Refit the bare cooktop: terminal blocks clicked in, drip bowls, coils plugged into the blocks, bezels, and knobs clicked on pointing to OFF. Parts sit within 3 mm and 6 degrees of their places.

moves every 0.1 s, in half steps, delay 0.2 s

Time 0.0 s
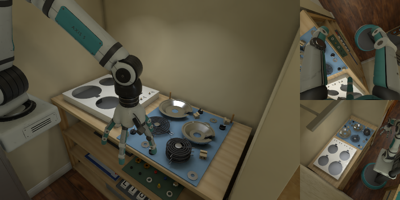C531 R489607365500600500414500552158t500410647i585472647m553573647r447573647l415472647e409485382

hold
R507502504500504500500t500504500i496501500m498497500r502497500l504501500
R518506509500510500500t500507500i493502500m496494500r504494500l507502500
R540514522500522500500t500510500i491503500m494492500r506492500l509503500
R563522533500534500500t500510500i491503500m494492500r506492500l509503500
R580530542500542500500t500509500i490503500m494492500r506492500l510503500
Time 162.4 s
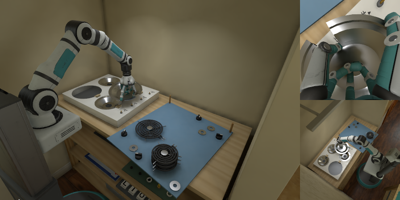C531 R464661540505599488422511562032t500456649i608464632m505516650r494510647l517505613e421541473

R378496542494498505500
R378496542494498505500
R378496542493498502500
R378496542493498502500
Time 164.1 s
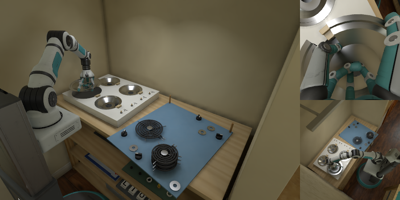C531 R385665568502597475419516557032t500457649i608464632m505516650r494510647l517505613e385556494

R503496497
R506496495
hold
hold
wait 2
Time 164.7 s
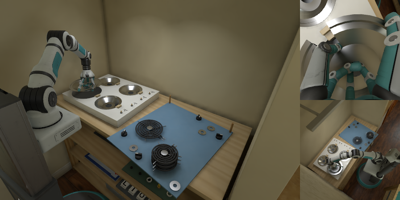C531 R386665568502597475419516557032t500457649i608464632m505516650r494510647l517505613e385556493

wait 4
R499510498499502502500
R499524498497502503500
R501534496497502503500
R499536496499502504500
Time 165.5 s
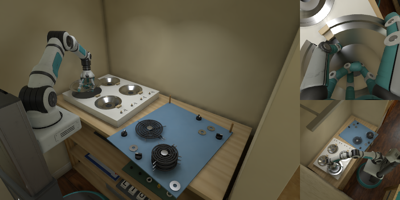C531 R385666568501597474420516557032t500457649i608464632m505516650r494510647l517505613e385556494

R499534496499502504500
R499532496
R501526496
R501522498
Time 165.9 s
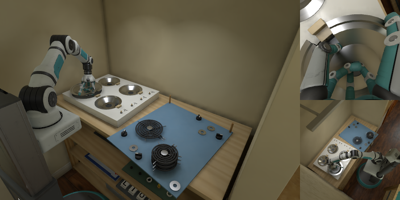C531 R385675568499596472420516558032t500457649i608464632m505516650r494510647l517505613e386562497

R501516498
R501514496
R501508498
R501504498
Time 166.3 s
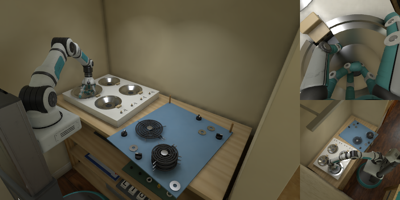C531 R385680568499596472420516558032t500457649i608464632m505516650r494510647l517505613e386565498

hold
hold
hold
Rt500484500m507500500r496502500
Rt500482501r495502500
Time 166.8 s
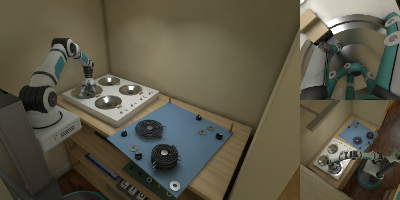C531 R385681568499596472420515558032t500457649i608464632m505516650r494510647l517505613e386566499

Rt500483500r494501500
R501498496t500484499r494501500
Rt500488498m506500501r493501500
Rr491501501
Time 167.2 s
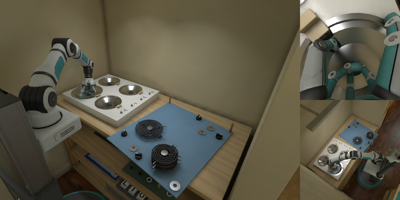C531 R385681568499596473420515558045t500439650i608464632m506517649r493511646l517505613e386566499

Rt500498499m507500501r490501502
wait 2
R501498498m505500501r500498500
R500498500r500496500
R498496501
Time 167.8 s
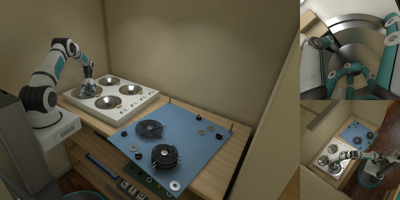C531 R385681568499596473420515558052t500429648i608464632m506517648r493512645l517505613e386566499

R497494503r497496500
R497492503r495498501
R498492501m503500501r494500502
R498490501
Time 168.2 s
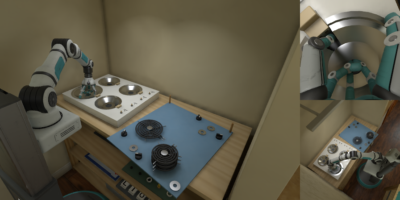C531 R384681569499596472420515558051t500430648i608464632m509517649r493509646l517505613e386567499

R499488502
R500484500
R501482498r503503499
R499476498r503505500
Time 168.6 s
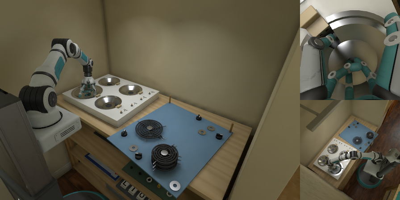C531 R384679570499596473420515558054t500430648i608464632m511516649r488509648l517505613e385567499

R501482498t500501499r504503499
Rt500503499r501500499
R501498496t500504499
hold
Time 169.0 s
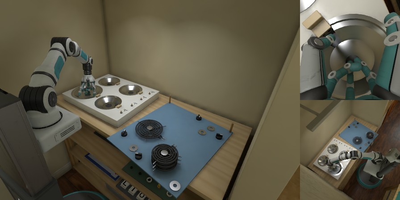C531 R384676570499596473420515558054t500430647i608464632m511516649r492513647l517505613e385565498

Rt500502500
R501486496r500500501
R501468496
R510446486
R523430469
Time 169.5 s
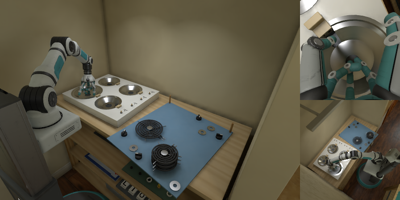C531 R384674570499596473420515558051t500434647i608464632m511516649r492512647l517505613e385564498

R545432444502502499500
R566448421504502499500
R579468406504502499500
R585484402502504499500
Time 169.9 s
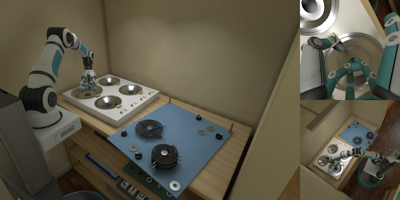C531 R391661562499597474420515559051t500434647i608464632m511516649r492512647l517505613e388551491

R585492400502504499500
R585496400504502499500
R585496400504502499500
R583496399505502497500
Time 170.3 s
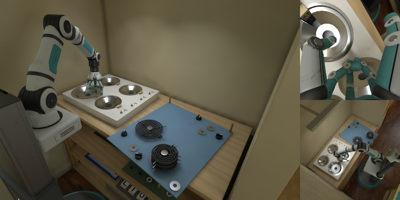C531 R409658540499597477422513561051t500434647i608464632m511516649r492512647l517505613e395535477

R585496400505504497500
R585496400
R585496402502502499500
R585496402504502499500
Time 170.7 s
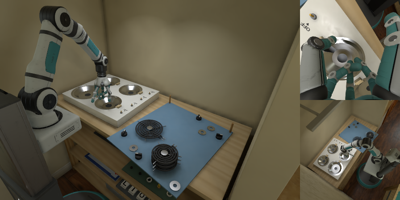C531 R428657519499598482423511563051t500434647i608464632m511516649r492512647l517505613e402526463

R585496400505504497500
R585496400503504497500
R585496400502504499500
R585498400504502499500
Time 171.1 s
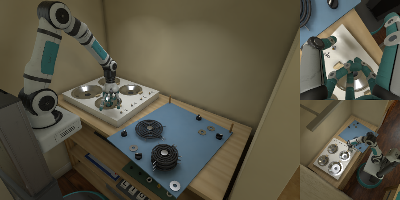C531 R446657497499599485425509565051t500434647i608464632m511516649r492512647l517505613e407521451

R585498402505502497500
R585496402503504497500
R585496400502504499500
R587498400504502499500
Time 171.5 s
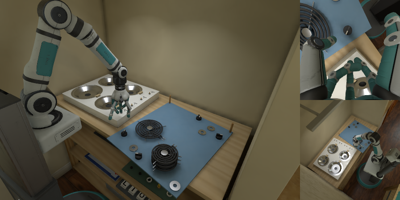C531 R465657476499599489426507567051t500434647i608464632m511516649r492512647l517505613e412518440

R587498402504502499500
R587496402503504497500
R587496402503504497500
R585496400502502499500
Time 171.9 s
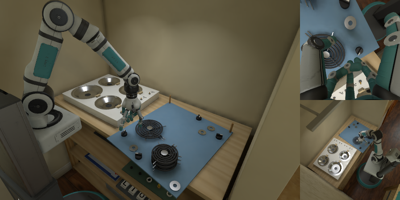C531 R483656454499600493428504569051t500434647i608464632m511516649r492512647l517505613e419519432

R585498400504502499500
R587498402504504499500
R586496404502504499500
R583496405502502499500
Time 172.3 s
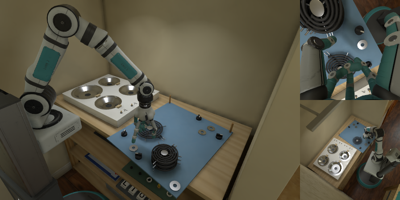C531 R502656433499600497430502571051t500434647i608464632m511516649r492512647l517505613e428522424

R572498415502502499500
R558498429502502499500
R542498450502502499500
R526498468
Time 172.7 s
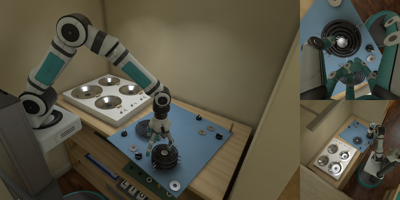C531 R519656413499600499431500572051t500434647i608464632m511516649r492512647l517505613e439528416

R513496485
hold
R498498499
hold
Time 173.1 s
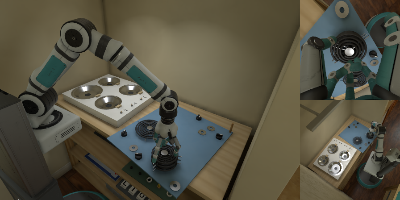C531 R524656407499600500432499573051t500434647i608464632m511516649r492512647l517505613e443532412

hold
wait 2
R495498503
hold
hold
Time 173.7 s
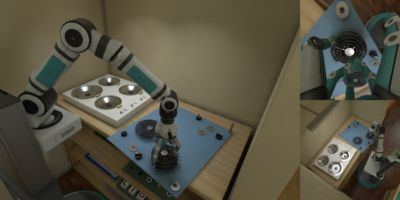C531 R524656407499600500432500573051t500434647i608464632m511516649r492512647l517505613e443532412

hold
Rt500499500i498501501m503504501r497504501l496499506
Rt500492502i493502506m514519505r485520507l477493526
Rt500485501i486505510m528538503r469541506l435479539
Rt500481500i482507512m535548497r462552499l409471528
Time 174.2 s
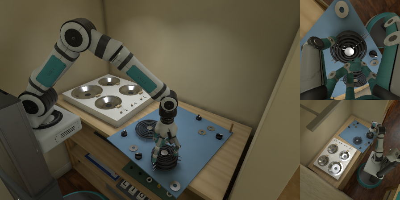C531 R524656407499600500432500573054t500434647i606465633m513519650r490514648l515505616e443532413

Rt500486499i484506510m529539493r469543493l419474509
Rt500490498
Rt500495499l479493494
Rm503504498
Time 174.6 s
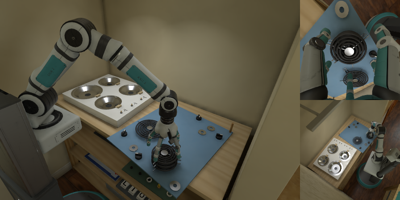C531 R524656407499600500432500573151t500413647i589471645m548566650r452566650l427477651e443532413

hold
Rt500501500r499501500
Rt500501500
hold
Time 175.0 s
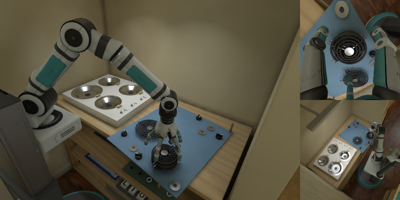C531 R524656407499600500432500573158t500409647i586472647m553572647r448572647l415473647e443532413

R498508501501502498500
R498524506
R498536506501502498500
R499540504500502500500
R499536504500502500500
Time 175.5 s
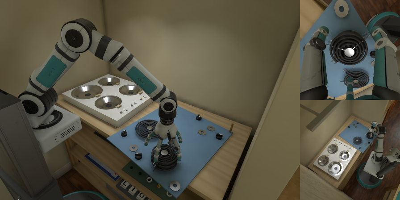C531 R524658408500600500432500574158t500410647i586472647m553573647r447573647l415473647e444533413

R499524502
R498512501
hold
hold
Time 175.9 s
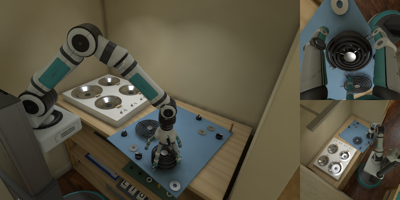C531 R524666408500600500433500574158t500410647i586472647m553573647r447573647l415473647e448536413

hold
R498498499t500504500i496501500m498497500r502497500l503501500
R498500499t500505500i495502500m497496500r503496500l505501500
hold
R498500499t500503500i496501500m498497500r502497500l504501500
R498500499t500503500i496501500m498497500r502497500l504501500
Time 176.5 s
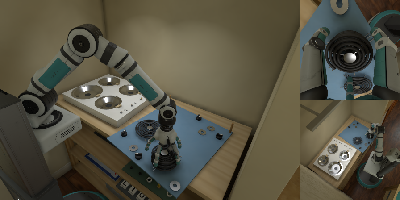C531 R524667408500600500433500574157t500414647i582473647m551570647r449570647l418473647e448536413

R498500499t500503500i496501500m498497500r502497500
R496500499t500503500i496501500m498497500r502497500l503501500
R496502499t500503500i497501500m498497500r502497500l503501500
Rt500503500i497501500m498497500
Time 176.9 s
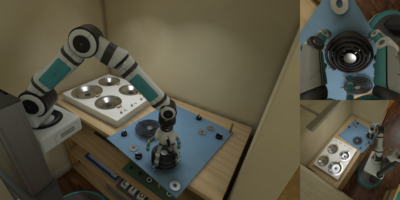C531 R524667408500600500433500574147t500418647i577475647m548566647r452566647l423475647e448537413

R498500501t500503499i497501499m498497499r502497499l503501499
R498500501t500503499i497501499m498497499l503501499
Rt500503500i496501500m498497500r502497500l503501500
R498500499t500503500i499500500m497496500r503496500l504502500
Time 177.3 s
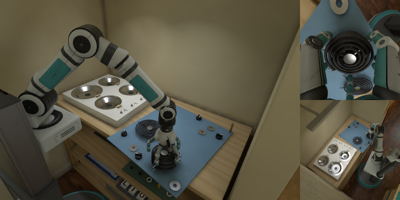C531 R524668408500600500433500574137t500423646i572476647m545562647r455562647l427476647e448537413

Rt500504500m497496500r503496500l505502500
Rt500499500m500499500r500500499l501500500
Rt500508501i486505501m492489501r507490501l512504501
Rt500518502i472509501m484478501r515479501l525508501
Rt500526501i463512498m477469498r522470499l536512499
Rt500525500l536511498
hold
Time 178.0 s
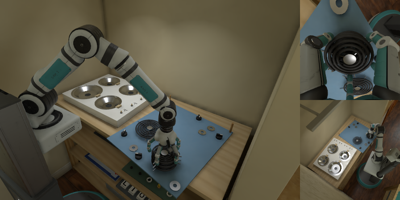C531 R524668408500600500433500574130t500426647i570477647m543558647r457559646l430477646e449537413

Rr521471498
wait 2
R498482501
R494466505500502500500
R481454522500508500500
R463450543500514500500
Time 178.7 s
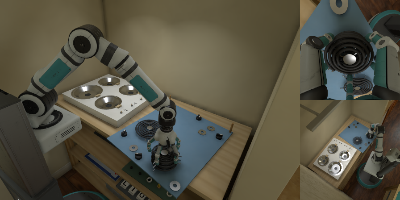C531 R524667408500600500433500574129t500427647i569477647m542558647r458558647l430477647e448536413

R445460567500522500500
R434474585500528500500
R428486592499530502500
R427492594499530502500
